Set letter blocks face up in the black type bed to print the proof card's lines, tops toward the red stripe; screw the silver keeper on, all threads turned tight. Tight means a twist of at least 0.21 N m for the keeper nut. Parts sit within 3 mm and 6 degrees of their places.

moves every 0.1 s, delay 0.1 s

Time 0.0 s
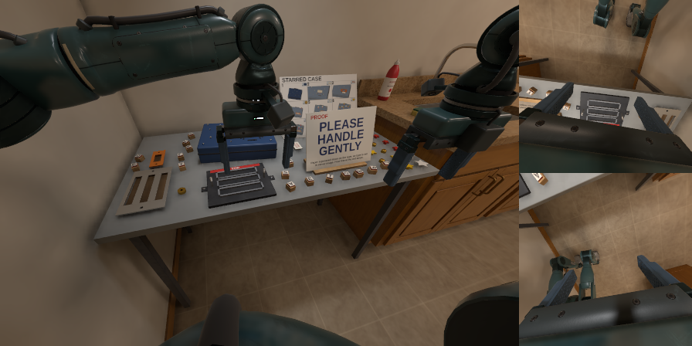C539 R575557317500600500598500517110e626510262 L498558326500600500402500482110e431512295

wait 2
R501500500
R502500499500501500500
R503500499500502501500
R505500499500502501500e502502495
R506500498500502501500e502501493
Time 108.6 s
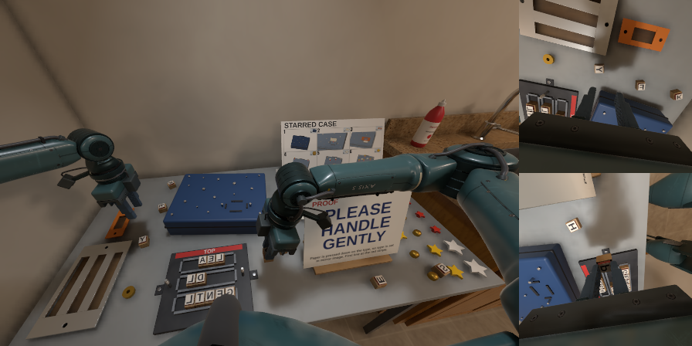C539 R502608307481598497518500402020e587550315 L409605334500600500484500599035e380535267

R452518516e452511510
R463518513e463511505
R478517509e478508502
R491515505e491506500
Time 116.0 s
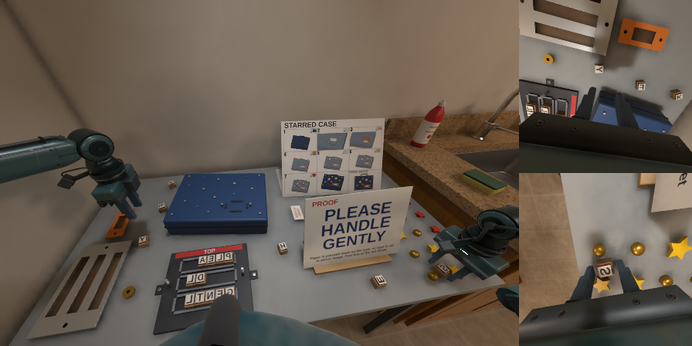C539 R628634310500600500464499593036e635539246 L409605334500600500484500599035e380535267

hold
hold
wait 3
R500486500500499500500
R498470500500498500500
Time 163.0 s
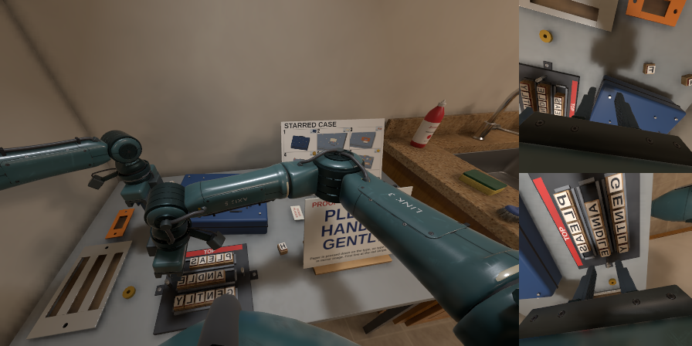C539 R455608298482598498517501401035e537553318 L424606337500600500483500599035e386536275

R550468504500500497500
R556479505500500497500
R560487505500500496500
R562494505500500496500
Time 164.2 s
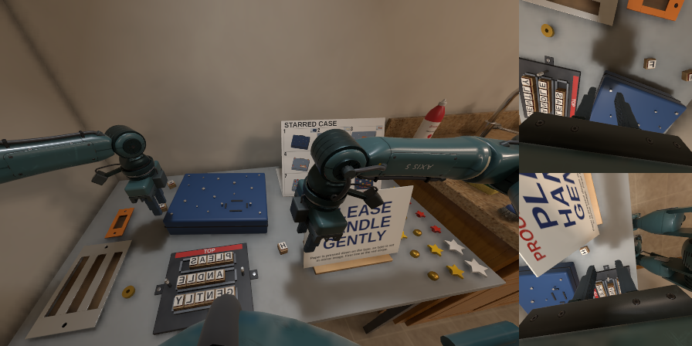C539 R532591305496600500517501401035e612541299 L427604338500600500483500599035e387533276

R557500504500500497500
R549500503
R539501503500500498500
R528501502
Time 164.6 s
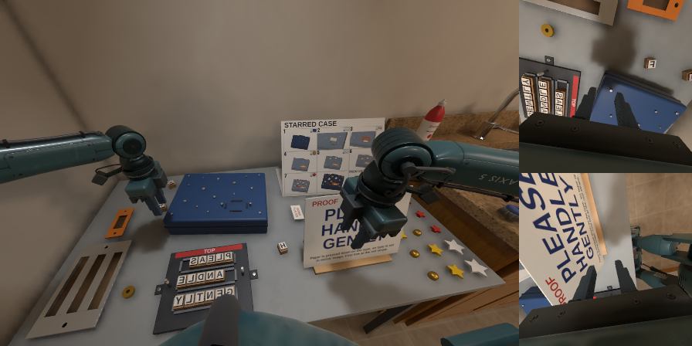C539 R553591307498600500517500401035e624541283 L427604338500600500483500599035e387533276

R518500502
R509500501
hold
hold
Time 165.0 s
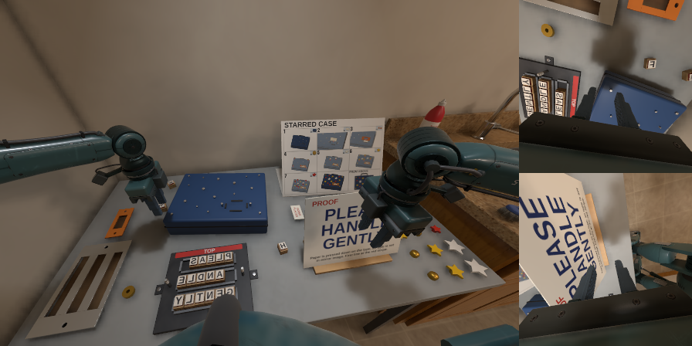C539 R561591308499600500517500401035e629541274 L427604338500600500483500599035e387533276

hold
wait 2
B500498500
B500495500
B501490500
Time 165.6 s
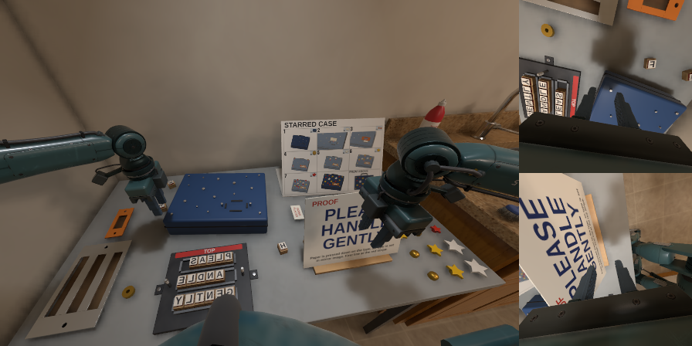C539 R561591308500600500517500401035e629541274 L427605338500600500483500599035e387533276

B502486500
B503482500
B503479500
B504476500
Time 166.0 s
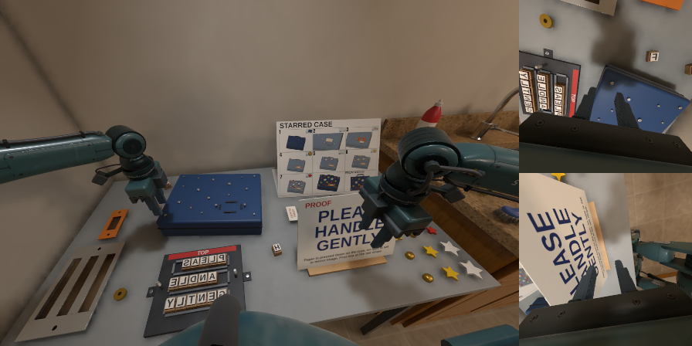C539 R561591308500600500517500401035e629541274 L427605338500600500483500599035e387533276

B504473500
B504470500
B504467500
B505465500
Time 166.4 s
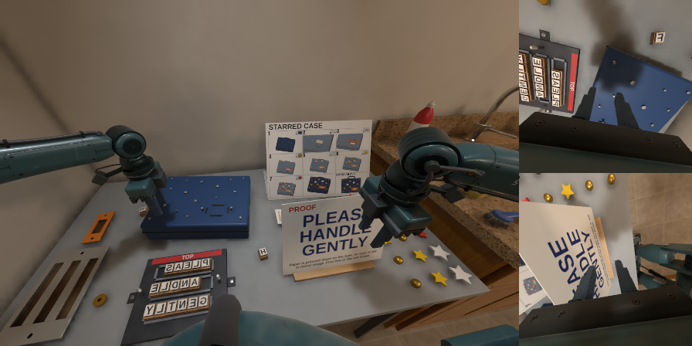C539 R561591308500600500517500401035e629541274 L427605338500600500483500599035e387533276

B505464500
B506463500
B506462500
B505462500
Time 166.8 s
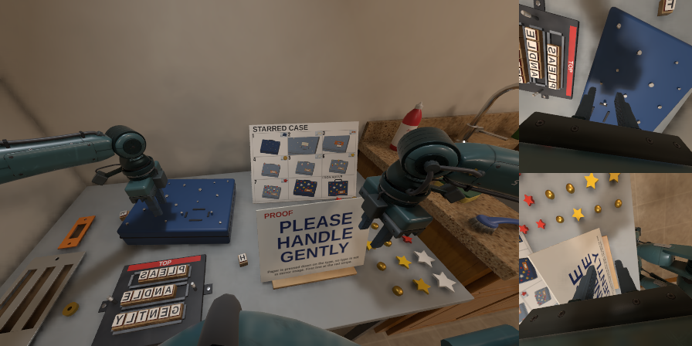C539 R561591308500600500517500401035e629541274 L427605338500600500483500599035e387533276

B505462500
B505463500
B505464501
B505465501
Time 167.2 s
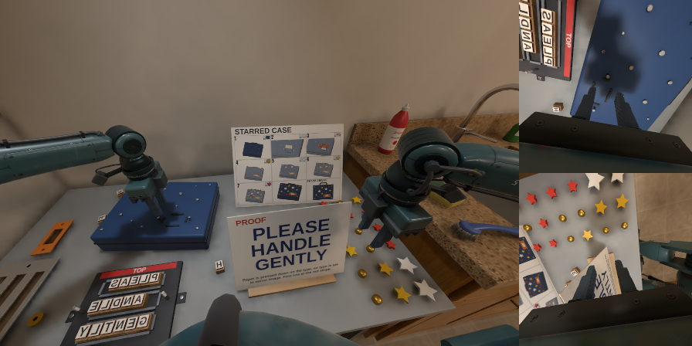C539 R561591308500600500517500401035e629541274 L427604338500600500483500599035e387533276

B505467500
B505469500
B504472500
B504475500
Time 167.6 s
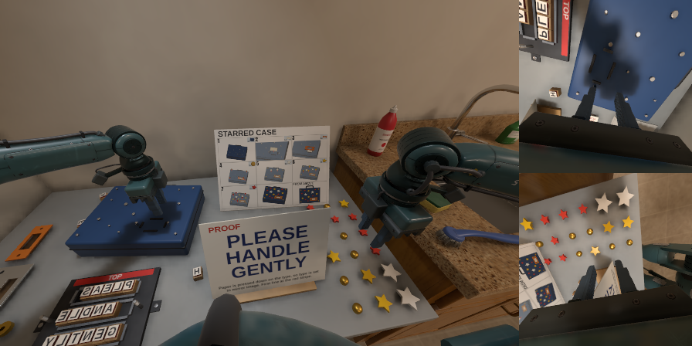C539 R561591308500600500517500401035e628541274 L427604338500600500483500599035e387533276

B503478500
B502482500
B502485500
B502489500
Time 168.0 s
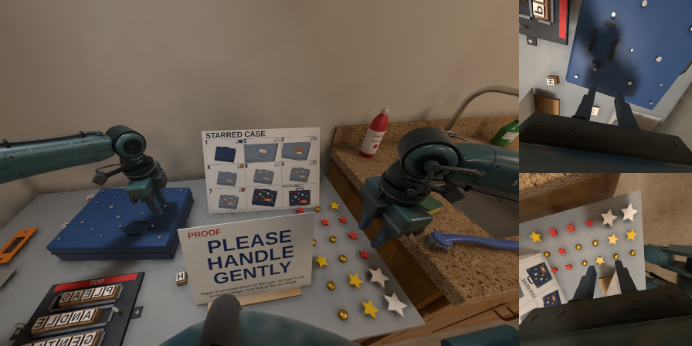C539 R561591308500600500517500401035e628541274 L427604338500600500483500599035e387533276

B501493500
hold
hold
hold
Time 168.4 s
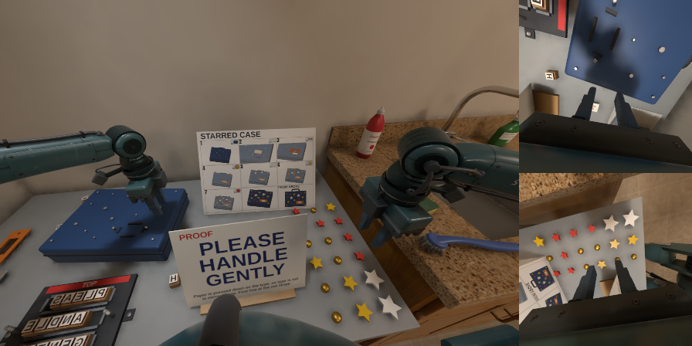C539 R561591308500600500517500401035e628541274 L427604338500600500483500599035e387533276

hold
hold
L512501507500500500507
L526502515
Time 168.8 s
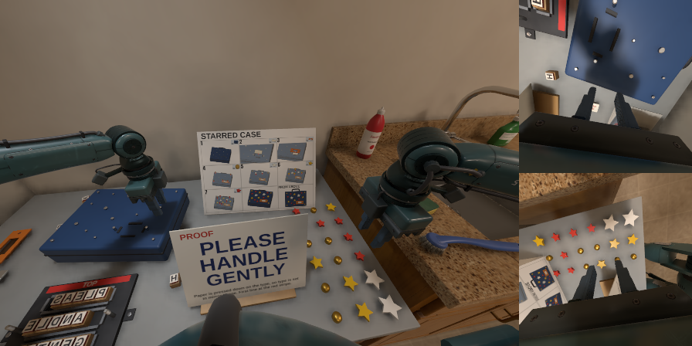C539 R561591308500600500517500401035e629541275 L428605339500600500483500599035e389533277

L542503522
L552503525e542502533
L558503524e548502532
L560503521e550504528
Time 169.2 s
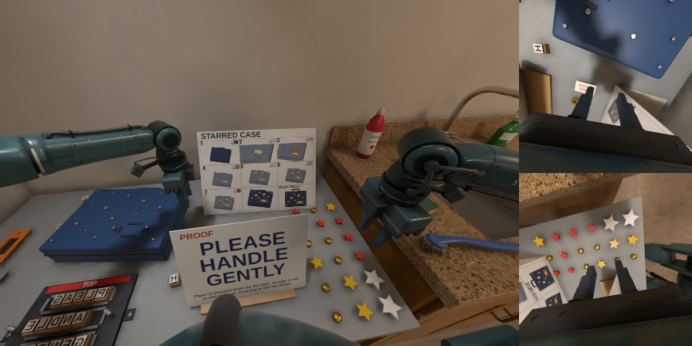C539 R561591308500600500517500401035e629541274 L449606349500600500483500599042e405534291

L563502513
L564501505
L562500492
L559499480500500500500e534497508
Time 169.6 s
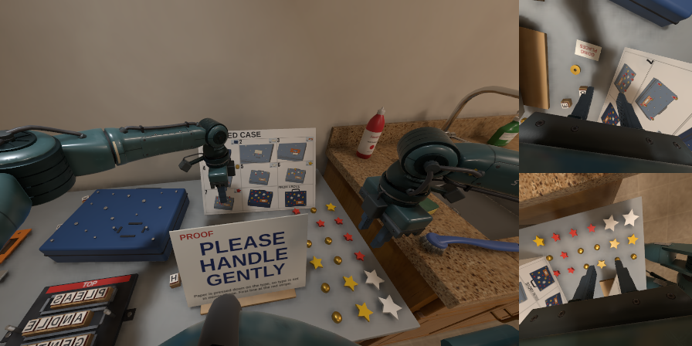C539 R561591308500600500517500401035e629541274 L474606353500600500483500599042e421537298

L555501469e527496505
L550506463500499500500e522498503
L542519465500495500500e519506502
L534531471500489500500e520514502
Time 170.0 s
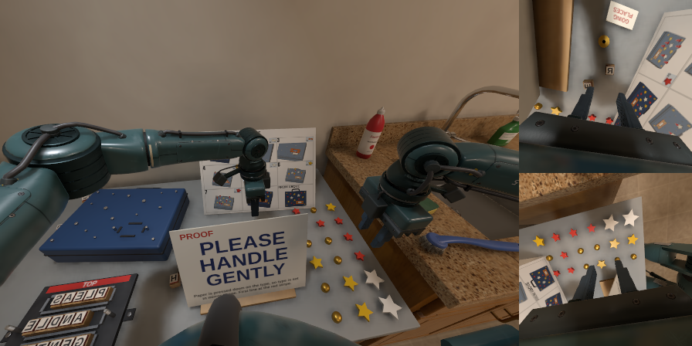C539 R561591308500600500517500401035e628541274 L497608340500600500482500598042e434536301

L522536481500483499500e516517502
L510534491499480499500
L503527497499485500500
L501519499500493500500
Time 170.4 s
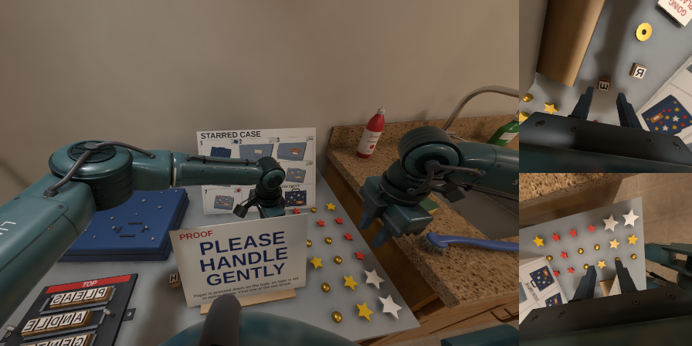C539 R561591308500600500517500401035e629541274 L505623333500600500458500591042e441542301

L500509500
L500503501
hold
hold
